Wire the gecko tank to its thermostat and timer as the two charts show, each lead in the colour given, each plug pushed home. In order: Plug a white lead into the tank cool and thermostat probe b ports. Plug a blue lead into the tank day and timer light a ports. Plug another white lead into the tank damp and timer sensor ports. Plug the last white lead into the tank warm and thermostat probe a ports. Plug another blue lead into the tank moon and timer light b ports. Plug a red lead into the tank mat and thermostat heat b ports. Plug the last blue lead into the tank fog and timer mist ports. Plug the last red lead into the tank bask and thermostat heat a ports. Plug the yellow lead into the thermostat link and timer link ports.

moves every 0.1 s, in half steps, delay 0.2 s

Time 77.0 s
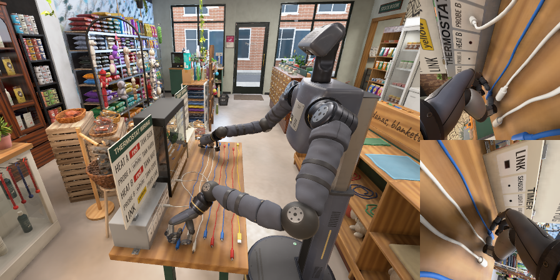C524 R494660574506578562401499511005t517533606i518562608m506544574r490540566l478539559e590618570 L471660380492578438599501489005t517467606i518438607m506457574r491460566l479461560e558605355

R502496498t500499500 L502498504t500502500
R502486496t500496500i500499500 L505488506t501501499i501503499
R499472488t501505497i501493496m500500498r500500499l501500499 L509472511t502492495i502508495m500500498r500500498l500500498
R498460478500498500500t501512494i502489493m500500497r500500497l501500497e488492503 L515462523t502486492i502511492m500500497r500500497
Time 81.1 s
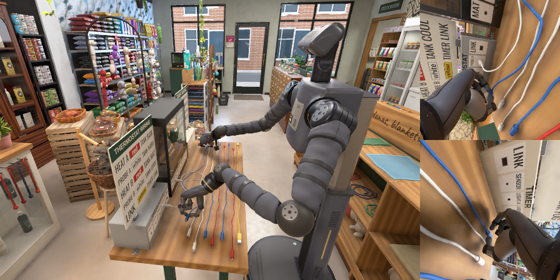C524 R494659574509578562401501514008t517531606i518564608m506544574r490540566l478539559e589617570 L478650402480578440595500467001t518465606i518442608m507455563r490458556l478458551e556605357

R492500501
R498504500500498500500
R506506499500494500500
R506506499
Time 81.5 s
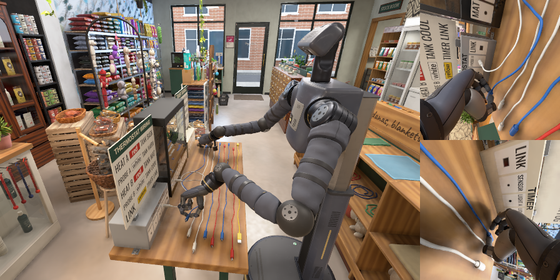C524 R492660575509578562401501513008t517530606i518564608m506544574r490540566l478539559e587617570 L478650402480578440595500467001t518465606i518442608m507455563r490458556l478458551e556605357

Ri500499500
Ri500498500 Lt500491495i502509494m500499500r500499500
hold
Rt500501500i500498500
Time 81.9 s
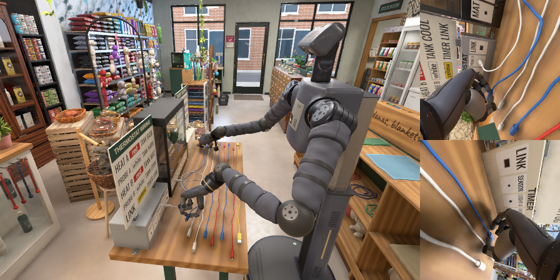C524 R492660575507578562401500511009t517530606i518564608m506544574r490540566l478539559e588617570 L478650402480578440595500467001t518465606i518442608m507455563r490458556l478458551e556605357

Ri500498500
hold
Rt500504500i500495500
R506504501
